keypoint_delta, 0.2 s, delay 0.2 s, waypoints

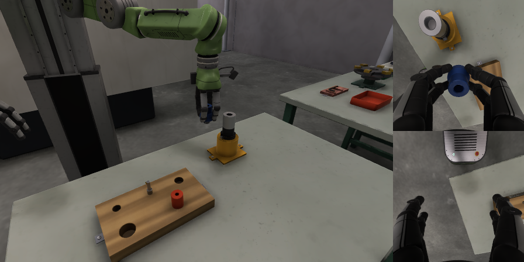R -499 258 420, 0 100 0, 95 0 31, 126, tips 18 -74 147, 18 74 147, -18 74 147, -18 -74 147. L 29 294 596, 0 100 0, 18 0 -98, 22, tips 19 19 146, 18 -19 146, -18 -19 146, -18 20 146. Base. Camera 497, -1 51 86, 100 1 0

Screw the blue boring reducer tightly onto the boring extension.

R499500500501500500501500500 L570480560502500516498500484t500486495i500519493m500520493r500481493 B500500500
